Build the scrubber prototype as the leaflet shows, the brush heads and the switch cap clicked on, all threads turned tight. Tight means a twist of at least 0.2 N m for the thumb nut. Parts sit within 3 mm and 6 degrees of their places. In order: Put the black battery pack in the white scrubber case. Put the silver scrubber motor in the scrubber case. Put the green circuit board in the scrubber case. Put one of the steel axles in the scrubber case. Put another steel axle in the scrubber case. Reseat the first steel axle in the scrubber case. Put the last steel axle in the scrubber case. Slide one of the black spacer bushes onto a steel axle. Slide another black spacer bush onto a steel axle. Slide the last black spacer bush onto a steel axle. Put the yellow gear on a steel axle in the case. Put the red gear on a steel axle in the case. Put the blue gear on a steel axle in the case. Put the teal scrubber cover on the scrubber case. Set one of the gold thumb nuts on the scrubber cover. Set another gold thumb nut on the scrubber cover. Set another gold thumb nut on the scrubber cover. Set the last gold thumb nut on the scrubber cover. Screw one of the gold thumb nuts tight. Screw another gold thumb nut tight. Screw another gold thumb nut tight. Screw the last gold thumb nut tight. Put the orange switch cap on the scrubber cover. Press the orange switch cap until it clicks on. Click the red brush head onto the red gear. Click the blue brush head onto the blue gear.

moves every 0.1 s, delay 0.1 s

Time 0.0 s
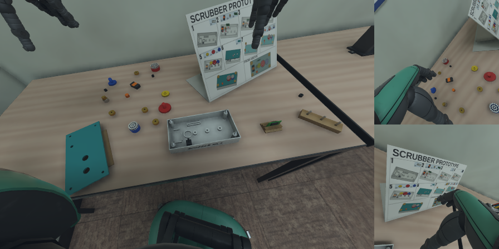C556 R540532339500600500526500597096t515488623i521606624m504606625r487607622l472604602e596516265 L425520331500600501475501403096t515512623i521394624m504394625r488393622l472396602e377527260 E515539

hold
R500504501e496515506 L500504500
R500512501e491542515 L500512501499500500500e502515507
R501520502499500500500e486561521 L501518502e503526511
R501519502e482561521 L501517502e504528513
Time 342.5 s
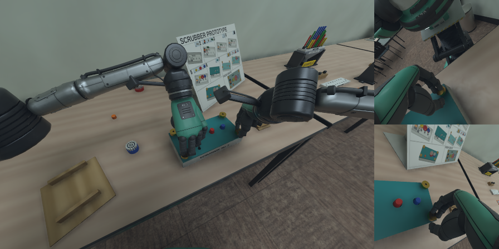C546 R545573315500600499518501598018t515531624i525566626m506562626r490540566l479539559e618523254 L499573300499600501457499590015t515468625i524439625m507438625r490460566l478461559e420535284 E500526

R506499501501448501500i499496499 L496500495500448500500e454497473
R505499503501451501500 L497499495500451499500e461492474
R505499504501452502500 L498499494500453499500e467491475
R504500504500453502500 L499500494499454499500e474490478
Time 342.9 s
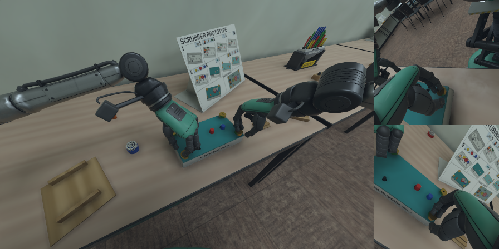C546 R547572315501600499445501584017t515531624i524563625m506562625r490540566l479539559e625526241 L497572298499600501406499535016t515468625i524438625m507438625r490460566l478461559e401534274 E500526

R503499505500453501500 L500500494500453500500
R502500505501452501500e489499525 L501501494500452500500
R501499505501456501500 L502500495500456500500
R501499503500473501500 L501499498500473499500
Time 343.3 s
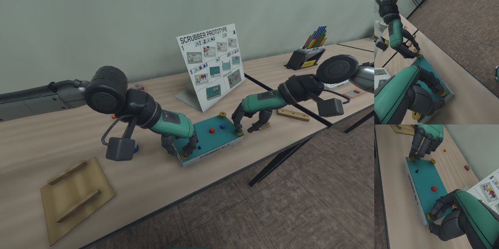C546 R548572317500600499405500530017t515531624i524562625m506562625r490540566l479539559e623527246 L497572296499600500405499468016t515468625i524438625m507438625r490460566l478461559e393529266 E500526

R500500501500490501500
R500501500500498500500
R500500499
hold
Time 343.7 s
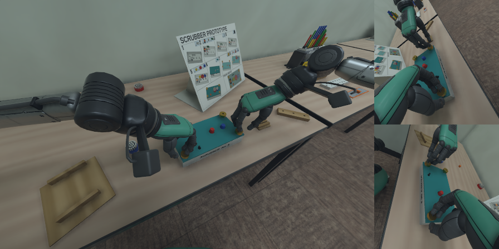C546 R549572318499600500400499506017t515531624i524562625m506562625r490540566l479539559e620527251 L497572295500600500415501447016t515468625i524438625m507438625r490460566l478461559e393528266 E500526

R500501499500505500500 L500501500499504500500
R499504498500522499500 L500504501499521500500
R499507495500538499500 L499507503500538500500
R498506494500546500500 L499506505501546500500
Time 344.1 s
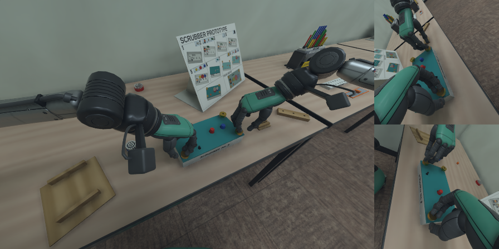C546 R548573318500600499402500519017t515531624i524562625m506562625r490540566l479539559e622527249 L497573295500600499410500457016t515468625i524438625m507438625r490460566l478461559e393529266 E500526

R498505495500547500500 L499505505500547500500
R497505496500547500500e504496488 L500504506499547500500e522510519
R496505496499547499500 L500504506499547500500e529508523
R496505497499546499500i501503501m501499501 L501504505500547500500e534506525
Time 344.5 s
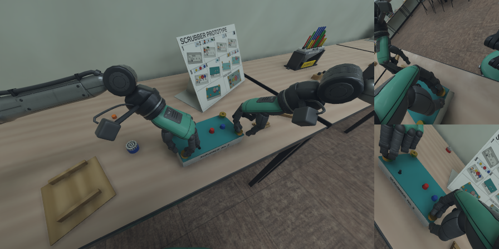C546 R547573316500600500434499575016t515531624i523561625m506563625r490540566l479539559e625527240 L497573298500600500402500522016t515468625i523437625m507438625r490460566l478461559e399534272 E500526

R495505498499548499500 L502504505500549501500e540505526
R494505499499553500500 L503504505501553501500e548502526
R493505500499557500500i500504501 L505504504501557501500e553499524
R493505501499559500500 L505504503501559501500i501502500e555495520
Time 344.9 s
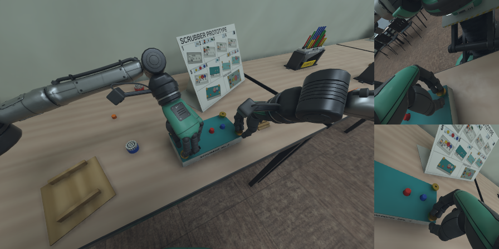C546 R545573316499600501499499600016t515531624i524561625m507562625r490540566l479539559e621524249 L498573300501600500441501581016t515468625i523437625m507438625r490460566l478461559e415535282 E500526

R495503501499542499500i500503501 L503502503500542501500e539486512
R499499499498498499500 L498498502501498502500
R503497497498460499500m499498500 L494496500501459502500
R506497496499444500500m499498500 L493495497501443501500
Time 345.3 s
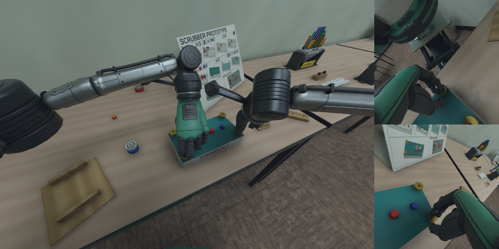C546 R544573316500600501545500589018t515531624i524564626m507563626r490540566l479539559e612521261 L500574300500600500485500599016t515468625i525437626m507438625r490460566l478461559e428532286 E500526

R507498498500442500500i500499500 L494497496500443501500i499500500e446499476
R507499500500446501500i500498499m500500499 L495499495500446500500i499499500e451496474
R506499503500449501500 L496500495500449500500e458494473
R505499504501451501500m500501500 L497499495500452500500e464491473
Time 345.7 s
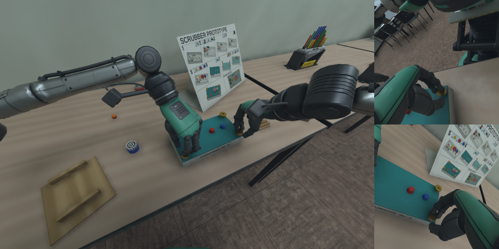C546 R546572315501600499469501595016t515531624i524563626m506561625r490540566l479539559e624525243 L498572299499600500419499558015t515468625i524438625m507438625r490460566l478461559e407532278 E500526

R505499504501453501500 L498500494500453500500e471488475
R504500504500453501500 L499501494500454500500
R503500505500453501500 L501500494500454500500
R502500506500453501500 L501500494500454500500
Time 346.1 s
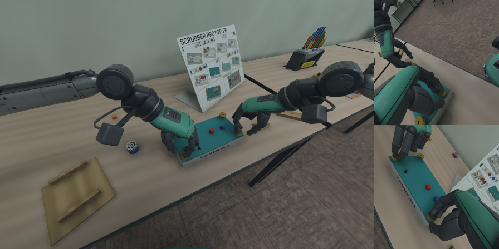C546 R548573317501600500416501553016t515531624i524562625m506562625r490540566l479539559e624527243 L497573297499600500400499494016t515468625i523438625m507438625r490460566l478461559e395528268 E500526

R501501504500474501500 L501502497
R499506499500509501500 L500505501500509499500
R499509495500536499500e512497476 L499508504500536500500
R498507494500545499500e512496474 L499506505500545500500
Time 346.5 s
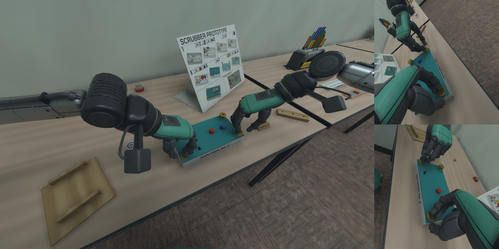C546 R548574318500600500403500524016t515531624i524562625m506562625r490540566l479539559e622528248 L497574296500600500407500463015t515468625i523438625m507438625r490460566l478461559e393526266 E500526

R498507494500547500500i500501501e508499481 L500506505499547500500e519526518
R498505496499533500500 L500504504499533500500
R501501499499499500500i500503501 L499501500499499500500
R503497502499469499500 L498497496499469501500i501502500
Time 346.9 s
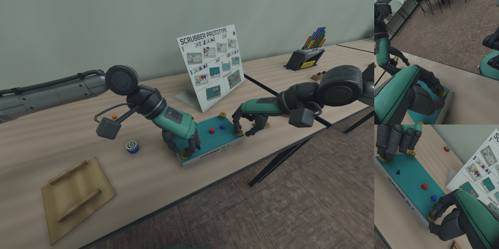C546 R547573316499600501433499574016t515531624i523560625m506564625r490540566l479539559e625526240 L497573298501600500402501520016t515468625i523437625m507438625r490460566l478461559e398533272 E500526

R503496504499455499500i501503501m501498500 L499496494500456501500
R502497505500452500500 L501496494500453501500i500501500
R502498505500457501500i500499500e486499528 L502498495500458500500
R501499503500474501500m499500500 L501499498500474500500i500499500
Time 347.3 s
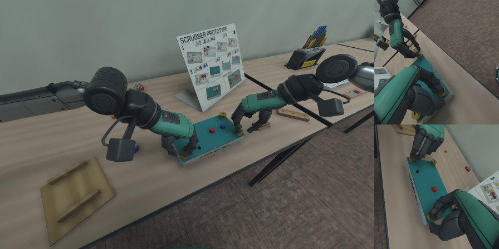C546 R548572317501600500404501529017t515531624i524564626m507562625r490540566l479539559e623527247 L497572296500600500406500467015t515468625i524438625m507438625r490460566l478461559e393529266 E500526

hold
L500500499
hold
R499500500500502500500t500496500i500504500m500504500 L501500500500503500500t500504500i500497500m500496500
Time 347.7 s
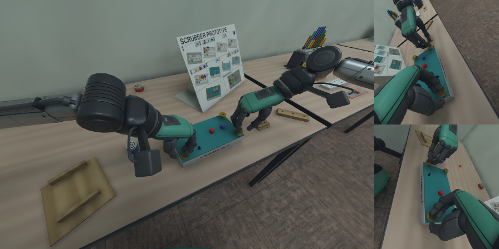C546 R548572318500600500400500506016t515531624i524562626m506562625r490540566l479539559e620527251 L497572295500600500416500446016t515468625i524438625m507438625r490460566l478461559e393528266 E500526

R498500500500506500500t500491500i500509500m500510500 L502500501500509500500t500509500i500491500m500491500
R497500500500509500500t501487500i500513500m500513500 L503500502500515500500t500513500i500487500m500487500
R496500500500511500500 L503499502500518500500e503500503
R496500499500512500500 L503499502500518499500
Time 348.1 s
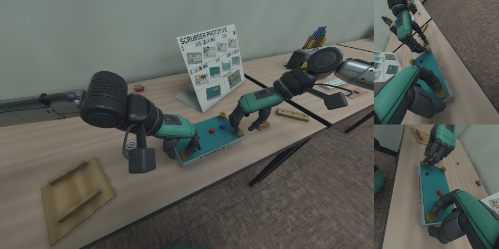C546 R548572318500600500401500513034t515523624i524571626m506571625r490540566l479539559e621527250 L498572295500600500410500457033t515477625i524429625m507429625r490460566l478461559e393529267 E500526

R496500500500512500500t500498500 L503499502500518499500
R496499500501512500500 L503500502500518500500
R496499500501512500500 L503500502500519500500
R497500499500510500500 L503500501500517500500
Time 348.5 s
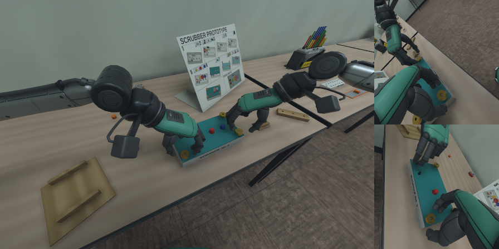C546 R546572318500600500405500530044t515517624i524576626m506576625r490540566l479539559e622526248 L499572296500600500402500482043t515482625i524424625m507424625r490460566l478461559e395530269 E500526

hold
R499500500500502500500 L501500500500503500500
hold
hold
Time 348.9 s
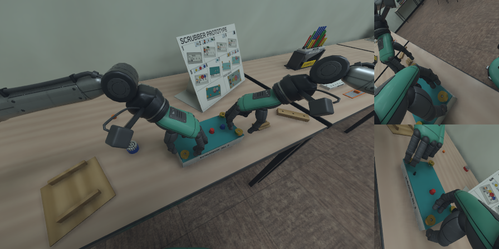C546 R545572318500600500408500539044t515517624i524576626m506576625r490540566l479539559e622526247 L500572297500600500400500497043t515482625i524424625m507424625r490460566l478461559e397531271 E500526

R500503499t500504500i500495500m500496500 L499503500500499500500t500494500i500504500m500504500
R500506499t500505500i500494500m500495500 L499506501t500493500i500505500m500505500
R500508500t500505500i500494500m500495500 L499508501t500494500i500505500m500505500e499499499
R500507500t500504500i500494500m500495500 L499507500t500495500i500505500m500505500
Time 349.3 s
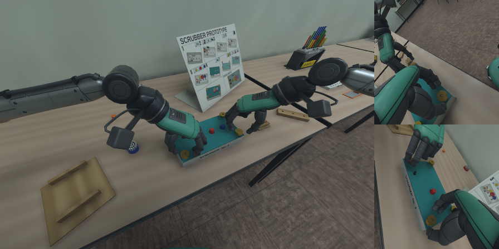C546 R545573318500600500408500539037t515520624i524572626m506573625r490540566l479539559e622527247 L500573297500600500400500497035t515478625i524427625m507427625r490460566l478461559e397532270 E500526

R500504500t500504500i500494500m500495500 L499504500t500495500i500505500m500505500
R500502500t500504500i500494500m500495500 L500503499t500495500i500505500m500505500
Rt500504500i500494500m500495500 L500501500t500495500i500505500m500505500
Rt500504500i500494500m500495500 Lt500495500i500505500m500505500
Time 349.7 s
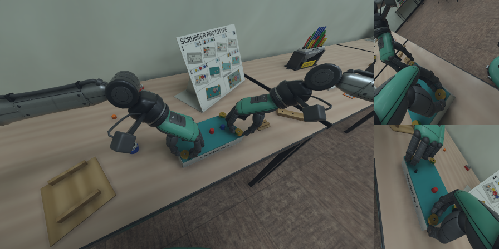C546 R545576318500600500408500539026t515525624i524565626m506566625r490540566l479539559e622527247 L500576297500600500400500497023t515472625i524433625m507433625r490460566l478461559e397532270 E500526

Rt500504500i500499500m500495500 Lt500501500i499500500m500505500
Rt499500500m500497500 Lt500494498i499503499m500502499
R501500499500502500500t500510498i499492498m500496498r500500498l500500499 L500500500500501500500t501483495i499508498m499506497r500500498l501500498
R501502499500508500500t501519494i498487496m500492496r500500497l501500497 L500502500500508500500t502478493i499511497m499509496r500500497
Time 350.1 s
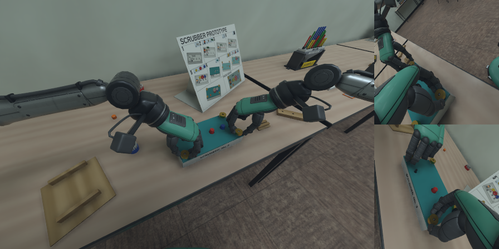C546 R545576318500600500408500540021t515527625i524563626m506563626r490540566l479539559e622527247 L500576297500600500400500497019t515470625i524435625m507437625r490460566l478461559e397532270 E500526

R500504500500516500500t502520494i498487496m500491496r500500497 L500503500500516500500r500500497l501500497
R500505500500523499500t503521492i497487495m500490495r500500497l501501497e504496492 L501504500500523500500t502479492i498512496m500509496r500500497
R501505500500526500500t504524491i497487495m500489495r500500497 L501504500500526500500t501476491i498513496m500510496r500500497l501500498
R501504500500519500500t506526490i497486494m499487494r500500497l500500498 L501504499499519500500t500474489i497514495m500511495r500500497l500500498
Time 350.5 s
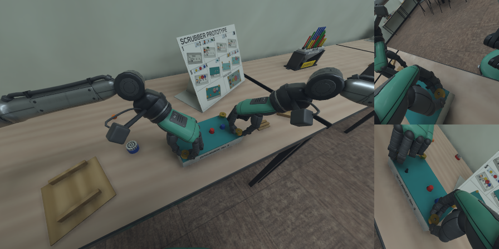C546 R545576318500600501421500561016t513530624i524560625m506562625r490540562l479540556e624526245 L500576298500600501402500521016t517468624i524436625m506438624r490460562l479461556e399534273 E500526

Ri497486495m499488495r500500497l500500498 Lt499473489i497515495r500500497l500500498
Rt508526490l500500498 L500503499l500500498
Rr500501497l500501498 Lm500510496r500499497l500499498
R501504501499502500500 L500503499500502500500
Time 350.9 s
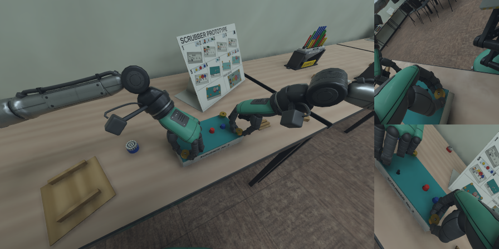C546 R545576318500600501428499570015t512530623i525559625m506562625r490540559l479540553e624526243 L500576297500600500405500532015t518468624i524436625m506439624r490460559l479460553e402535275 E500526

R501504501499511500500 L500503499500511500500
R501504501499520499500t509526490r500501499l500501498 L500503499500520500500t498473489r500499499l500499499e513501509
R501504501500522499500 L501503499500522500500
R501504500500519500500 L500503499499519501500
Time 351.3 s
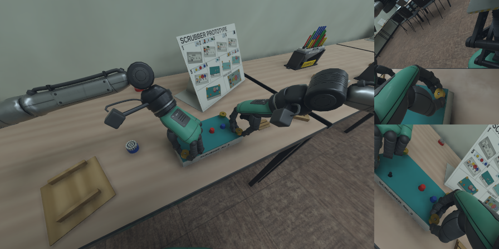C546 R545576318500600500442500582016t512530623i525559625m506561625r490541557l478541551e624526243 L500576297501600501413500549015t518468624i524436625m506439624r490459557l478459552e405535276 E500526

R501504500500514500500i496485494r499501499 L500503499499515501500t497473489r499499499l500499499
R501504501499510500500 L500503499500510500500
Rt510526490r500501499 L500503499500506500500
hold
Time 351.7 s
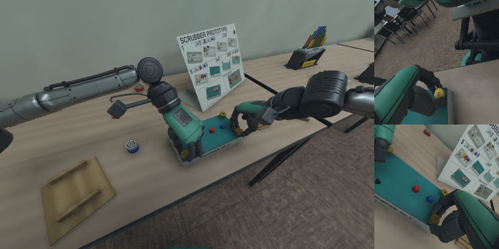C546 R545576318499600501457499590016t512530623i524559625m506561625r490542556l478542551e624525244 L500576297501600501422500563015t518468624i524436625m506439624r490458556l478458551e409536279 E500526

hold
R502503500499495499500t509520493i498489496m500491496 L500503499500495501500t496480492i498511496m500508497r500499500
R502502500499489499500t503507499i499496499m500497499 L500502499500489501500t498493498i499504499m500503499
R501501500500485500500t499499500i500501500m500501500 L500500499499484500500t500501500i500499500m500499500r500501500
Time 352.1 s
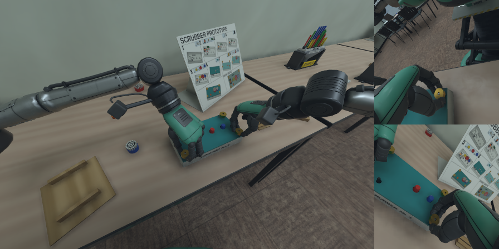C546 R545576318500600500453500588016t513530624i525560625m506562625r490543556l478542550e624525244 L500576297500600500420500560016t517468624i524436625m505439624r490458556l478458551e409536279 E500526

R501498500500483500500t499499500m500501500 L500498499499482500500t501501500i500499500r500501500e486494491
R501495500500482500500t499499500i499501500m500502500 L500495499500482500500t501501500i500498500m500498500
R500492500500483500500t499498500i499501500m500502500 L500491500500483500500t501501500i500498500m500498500
R500490500500487500500t500495500i499506500m500505500r500499502l500499501 L500490499500487500500t500505500i500495500m500494500r500500501l500501501
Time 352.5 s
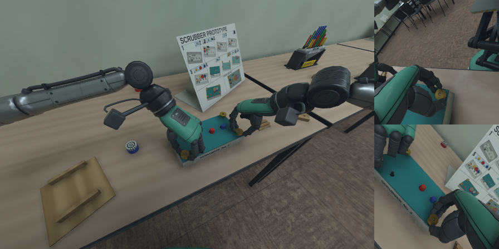C546 R545575318500600500433500574021t513527624i524563626m506564625r490543556l478542550e624526243 L500575297500600500408500538021t517471624i524434625m505436625r490458556l478458551e404534275 E500526

R500490500500491500500t501490500i500514499m500511500l500499503 L500491499500491500500t499511500i500490500m500489500r500502503
R500494499500495500500t502492500i500512499r500498506l501497504 L500494500t498510500i500493500m501491501r500501506l501502505
Rm501506500r500499504l501499505 Lt498506500l501501503
Ri500501500 L500500500r500500503l501501505
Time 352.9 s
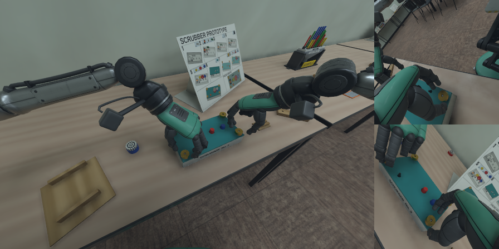C546 R545572318500600500425500566041t514519624i524575625m506574625r490541560l478539554e624525243 L500572297500600500404500528040t516481624i524425625m506426625r490460561l478460554e401532274 E500526

Rt501500500r500500502l500500502 Lm500499500r500500502l500501504
R500500500500498500500t501499500i500501500m500501500l500500502 L500500499500498500500t500501500i500499500m500498500r500500502l500501504
R500501500500488500500i500501500r500500502 L500501499500488500500r500500502
R500503500500477500500r500500502l500500502e497499507 L499503499500478501500r500500502
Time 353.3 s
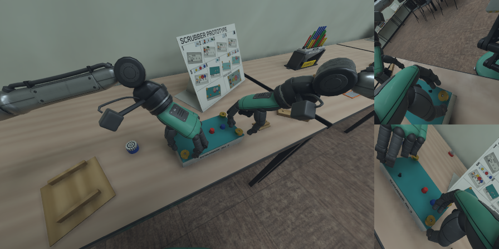C546 R545572318500600500423500564043t515518624i524576625m506576625r490541563l478539557e624525243 L500572297500600500403500525043t515482624i524424625m506424625r490460564l478461559e401532274 E500526

R500503501499471500500r500500502 L499503500500472500500r500500502
R500502501500472500500r500500502 L500502499500473500500
R500502500500481501500l501500501 L500501499500483500500
hold
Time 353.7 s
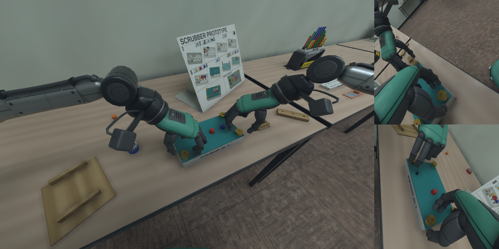C546 R545573318500600500405500530044t515517624i524576625m506576625r490541565l478539559e622526248 L500573297500600500401500489043t515482624i524424625m506424625r490460566l478461560e397530270 E500526

L500500500
hold
Rt500502500i500498500m500498500 Lt500497500i500503500m500503500
R500502500t500505500i500495500m500495500 L500502500t500495500i500505500m500505500
R500504500 L500504500i500505500m500505500
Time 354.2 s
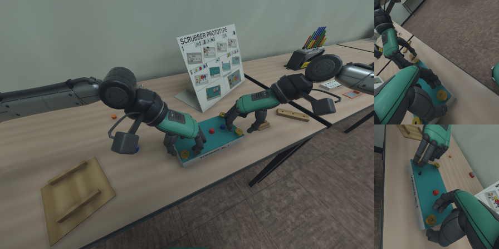C546 R545573318499600500404500528042t515518624i524575625m506575625r490541566l479539560e621526249 L500573297500600500401500486040t515481624i524426625m506425625r490460566l478461560e396530269 E500526

R500505500i500496500m500495500 L500505499t500496500i500505500m500505500
R500505500t500503500i500496500m500495500 L500505499t500496500i500505500m500505500
Ri500496500m500495500 L500504500t500496500i500505500m500505500
R500502499t500503500i500496500m500495500 L500502500t499496500i500506500m500505500
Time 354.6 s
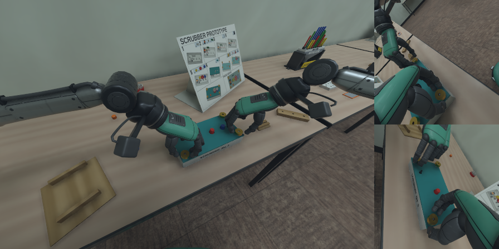C546 R545575319499600500404500528031t515523624i524569625m506568625r490541566l479539560e621527249 L500575297500600500401500487028t516476624i524432626m506432626r490460566l478461560e396531269 E500526

Rt500503500i500496500m500495500 Lt499496500i500506500m500506500
R500500500t500503500i500496500m500495500 Lt500495500i500506500m500506500
Rt500503500i500496500m500495500 Lt500495500i499500500m500500499
Rt500504500i500498500m500501500 Lt500499500i499503499m500502499
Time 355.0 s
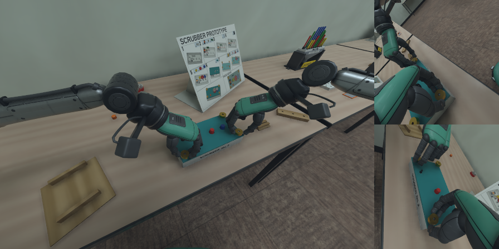C546 R545576319499600500404499528023t515526624i524565625m506563625r490541566l479539560e621527249 L500576297500600500401500487020t515472625i524437626m506436626r490460566l478461560e396531269 E500526

Rt500504500i500501500 Lt501489497i499508498m500508497r500500499l501500499
R501500499500502500500t500501500i499499500m500498499 L500501500500502500500t502480493i498514496m499513495r500500497l501500497
R500502499500509500500t501510497i499493498m500492497r500500499l500500499 L500502500500509500500t503475490i497516494m499515493e502500502
R499504500500517499500t502520493i498487496m499487495r500500497l500500497 L499504500500517500500t502474489r500500497l501500497
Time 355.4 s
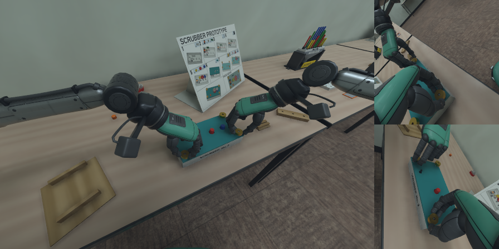C546 R545576318499600500405500530020t515529624i524565626m506563625r490541566l479539560e621527249 L500576297500600500401500489016t515470624i524438626m506438625r490460564l479461558e396531270 E500526

R500504500500525499500t503526490i498485495m499486494 L499504500500524500500t502474489r500500497l501499497
R500504500500526500500r500500497l501500497 L500504500500525500500t500474490m500513495
R500504500500516500500t506525491r500500497 L500504500500517500500i498516494r500500497l500500498
R501503500500506500500t509526491m499487495l501501498 Lt497475490l500500498
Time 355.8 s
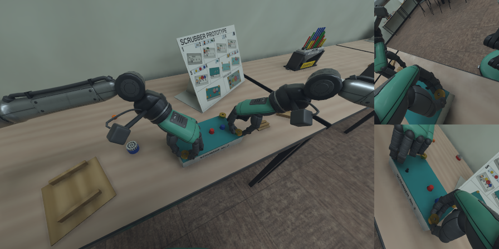C546 R545577319500600500419500559016t510530623i524560624m506561625r490540562l479539556e623527245 L500577297500600500402500520015t520469624i523438625m506439624r490460561l479460554e399534273 E500526

Rr500500497l500500498 L499504499t495474490m500511496r500499497l500500498
hold
R501504501500503500500t511526490m500486494r499501497l500500498 L499504499500503500500
R501504501499513500500 L499504499500513500500t493474490r500499499l500499499
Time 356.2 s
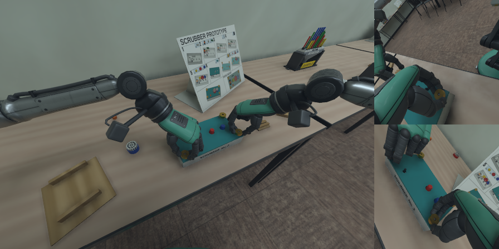C546 R545577319499600500420499560016t510530623i524560625m506561625r491540559l479540554e624527244 L500577297500600500403500522015t520469624i524438625m506440625r490459558l479460552e400534273 E500526

R501504500499521499500 L499504500499521501500e513503510
R501504500499522499500t512526490r500501498l500501499e501496498 L499504500499522501500e514502511
R501503500500518500500 L499504500500519500500t492474490i498515495r499499499l500499499e512502509
R500503500500514500500 L499503500500514500500
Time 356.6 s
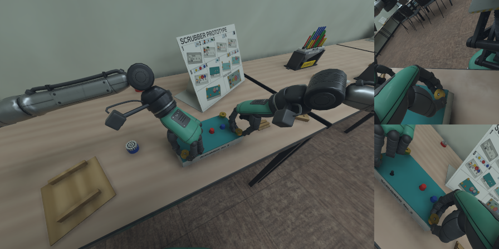C546 R545576319500600500438500579016t510531623i524560624m507561625r490542557l478541552e624526243 L500576297500600500411500546015t520469624i524438625m506439625r490458557l478459551e404534276 E500526

R500503500499509500500t514526490m498485493r500502499l500501499 L499503500500509501500
R500503500499505500500 Lt490475489r500499499
L500503500500502500500
Rt515526490m500488495
